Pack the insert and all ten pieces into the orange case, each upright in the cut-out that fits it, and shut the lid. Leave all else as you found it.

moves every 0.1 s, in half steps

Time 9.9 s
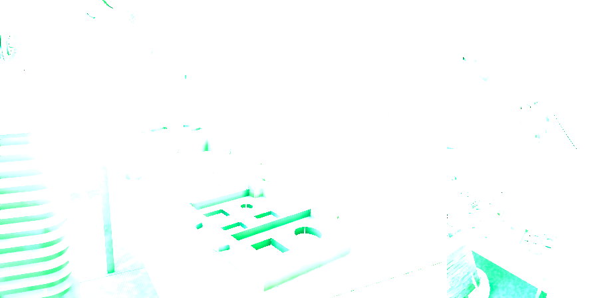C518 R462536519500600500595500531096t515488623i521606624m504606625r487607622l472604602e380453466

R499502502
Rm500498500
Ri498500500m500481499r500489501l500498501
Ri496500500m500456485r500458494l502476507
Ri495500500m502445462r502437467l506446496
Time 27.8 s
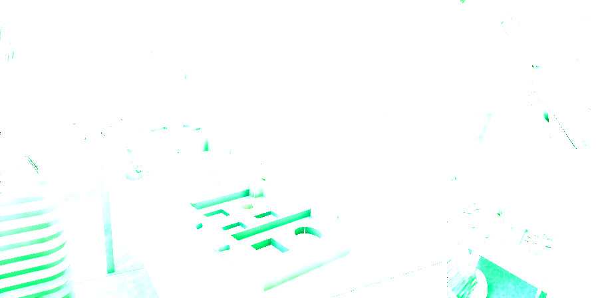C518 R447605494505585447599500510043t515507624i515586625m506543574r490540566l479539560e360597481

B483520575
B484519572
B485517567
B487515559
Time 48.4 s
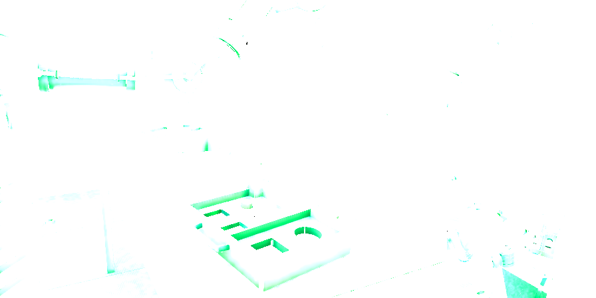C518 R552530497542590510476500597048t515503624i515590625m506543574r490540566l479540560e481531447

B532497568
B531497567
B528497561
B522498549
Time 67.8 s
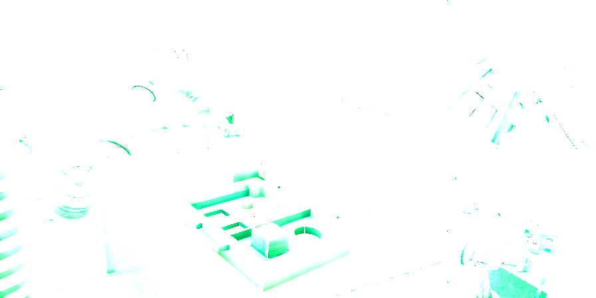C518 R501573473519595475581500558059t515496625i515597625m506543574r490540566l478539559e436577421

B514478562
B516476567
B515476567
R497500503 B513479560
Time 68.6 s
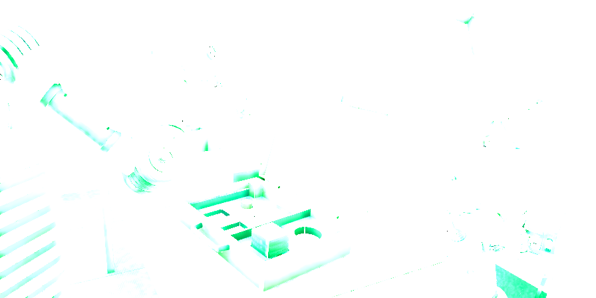C518 R511573519525595481561500579059t515496625i515597625m506543574r490540566l478539559e462577450

B501491522
B503484540
B505477555
B507473565
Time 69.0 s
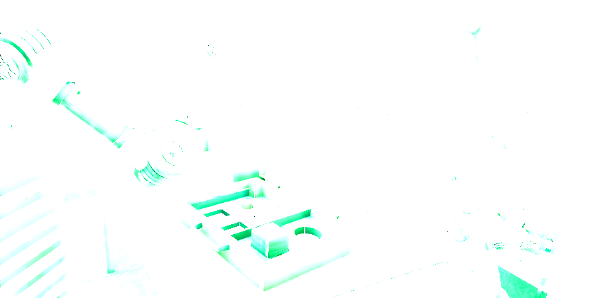C518 R509573532527595484552500585059t515496625i515597625m506543574r490540566l478539559e469577459

B507472567
B506474566
B505478557
B504482546
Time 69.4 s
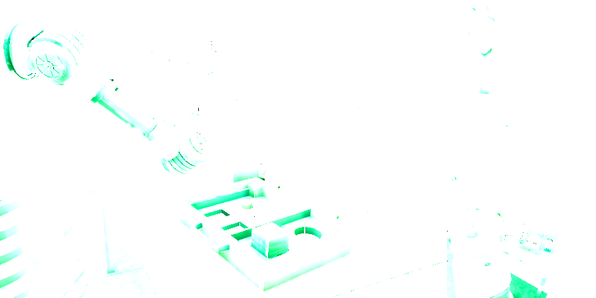C518 R505573557529595489536500593059t515496625i515597625m506543574r490540566l478539559e479577478

B503488529
hold
hold
hold
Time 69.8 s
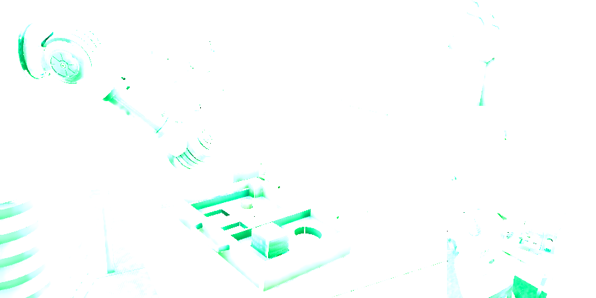C518 R503573564530595490531500595059t515496625i515597625m506543574r490540566l478539559e481577484

hold
hold
hold
hold
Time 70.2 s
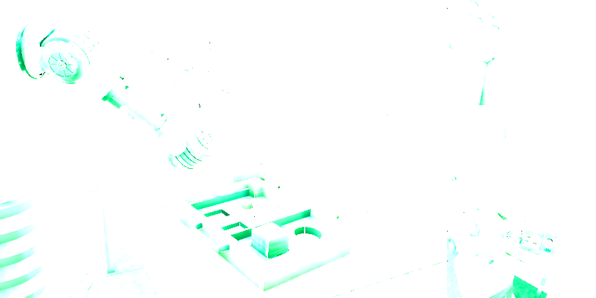C518 R503573564530595491531500595059t515496625i515597625m506543574r490540566l478539559e481577483

R518500497499508498500
R540502493499518496500
R559506489499528496500
R568514489498534494500
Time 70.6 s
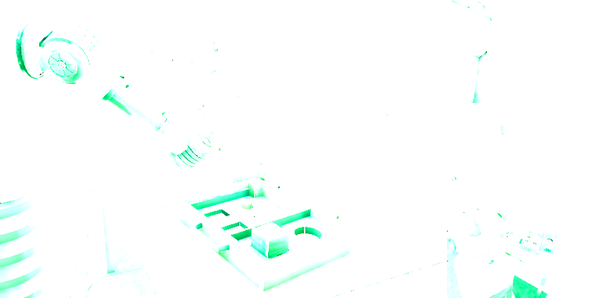C518 R510573563530594487541500591059t515496625i515597625m506543574r490540566l478539559e482575483

R570524489496536493500
R566536490496536493500
R562544491496536493500
R556552490496536495500
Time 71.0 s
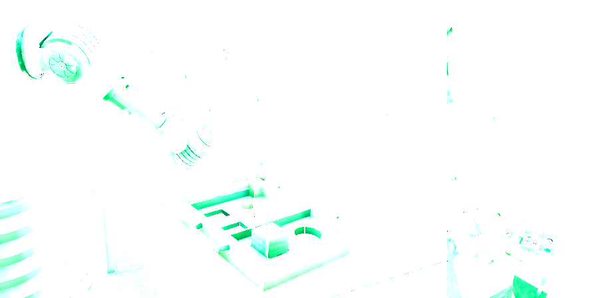C518 R524580560529593477563500578059t515496625i515597625m506543574r490540566l478539559e481576485

R550556492496536495500
R548560493495538495500
R546562495494536493500
R544564494494536493500
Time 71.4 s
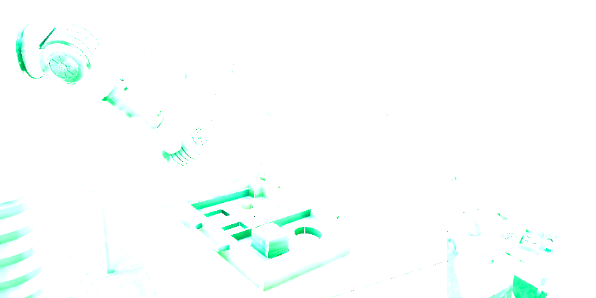C518 R533590558525591468579501562059t515496625i515597625m506543574r490540566l478539559e476578491

R538560495495532495500
R532552495497528497500
R524542495497522497500
R517532495497514497500
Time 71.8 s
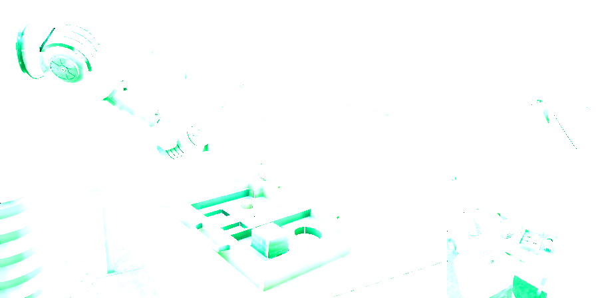C518 R541602557518589459591500542059t515496625i515597625m506543574r490540566l478539559e473577497

R510518497499508498500
R504508499
hold
hold
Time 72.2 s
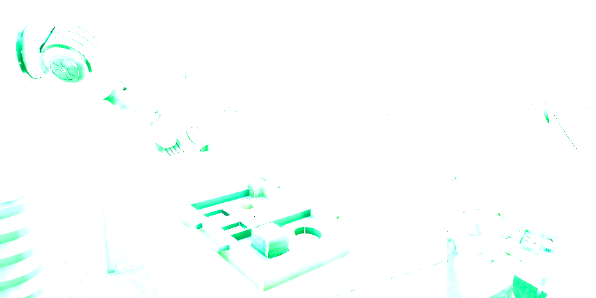C518 R543604557518589458592500539059t515496625i515597625m506543574r490540566l478539559e472576499

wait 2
R500526492
R504550484
R507564479
R507554481500500500500
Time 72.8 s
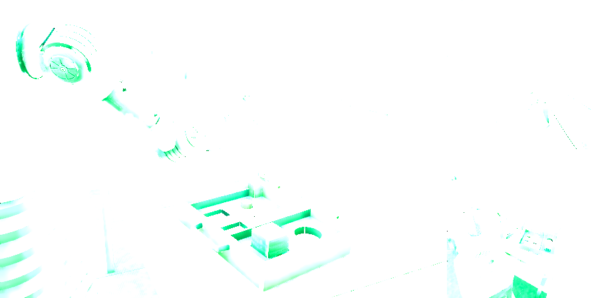C518 R544612554518589458592500539059t515496625i515597625m506543574r490540566l478539559e472578496

R504544484
R501532489
R500518494
hold
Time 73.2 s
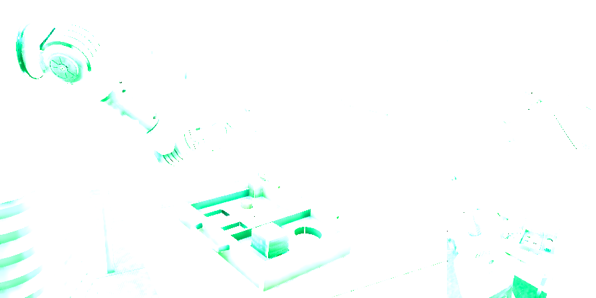C518 R545619552517589458592500539059t515496625i515597625m506543574r490540566l478539559e472580494

hold
R498500499
hold
Rt500511500i500488500
hold
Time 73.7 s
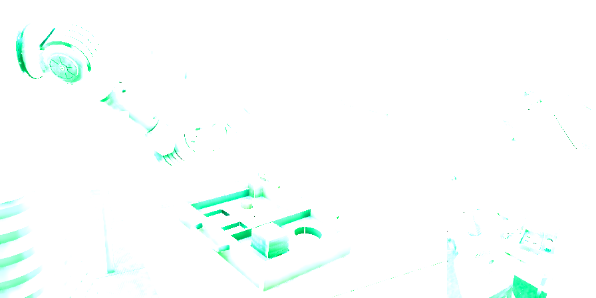C518 R545619552517589458592500539050t515502625i515590625m506543574r490540566l478539559e472580494

Rt500510500i500488500
Rt500501500i500499500
Rt500505500i501494500m500500499
Rt500512500i501487500m500500497r500500497l501501498
Rt500517499i501482499
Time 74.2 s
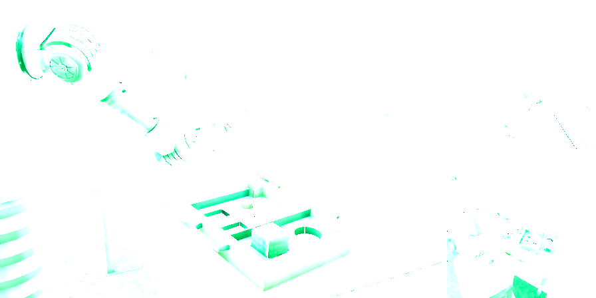C518 R545619552517589458592500539044t515505625i515586625m506543573r490540565l479539559e472580494

Rm500500497r500500497l501501497
R498488501t501519499i501482499m500500497r500500497
R496468499500498500500m500500497r500500497l500500498
R489442499500490500500m500500497r500500497l500500498
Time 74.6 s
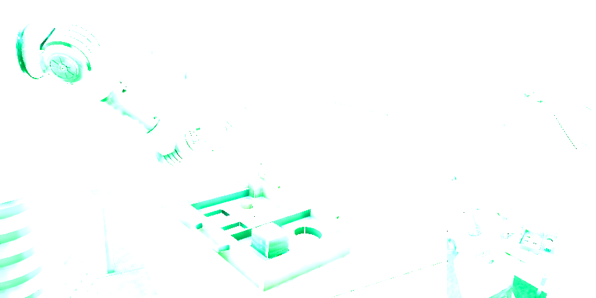C518 R545618552518589458592500539043t515506624i515585625m506543570r490540562l479540556e472580494

R480426495500476500500m500500497r500500497l500500498
R471418494500466500500
R464416491500462500500m500500497r500501498l500501498
R460416493500462500500
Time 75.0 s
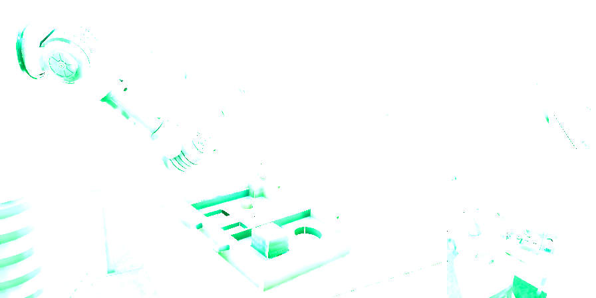C518 R540601551526589463582500557043t515506624i515585626m506543566r491540558l479540553e478579483

R456420492500462500500
R447428490499462502500m500501498r499501499l500501498
R436438487499462502500
R428458487500462500500
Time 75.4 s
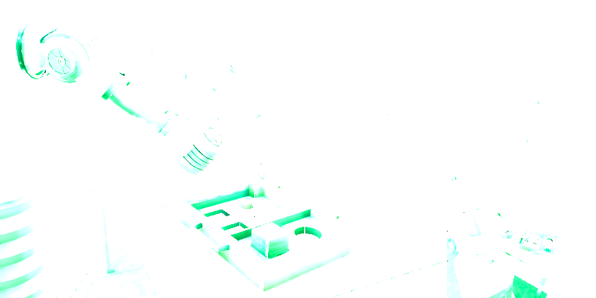C518 R530586550535589471564500577044t515506624i515585626m506544563r490541557l478542551e488573471

R426484488500466500500m500501499r500501499
R432506488501472502500
R448516492499480502500
R465514495499488502500
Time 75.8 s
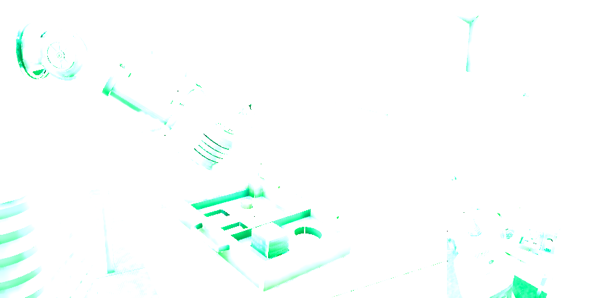C518 R518585547541589478547500588044t515506624i515585626m506545562r490542556l478542551e494567460

R481508499501494502500
hold
hold
hold
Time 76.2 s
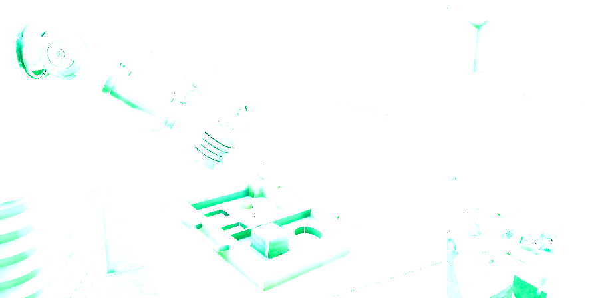C518 R516586547541589480545500590044t515506624i515585626m506545562r490542556l478542551e494565459

hold
hold
R497500503
hold
hold
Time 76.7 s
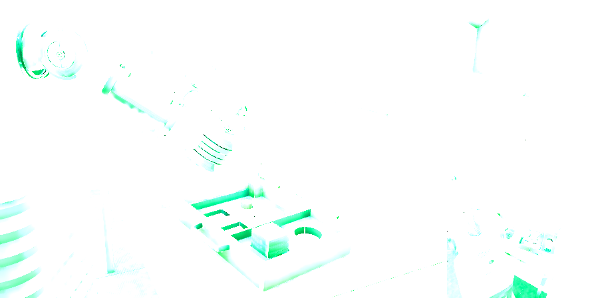C518 R515585548540589480545500589044t515506624i515585626m506545562r490542556l478542551e493567459

hold
B500501499
B500507490
B502517473
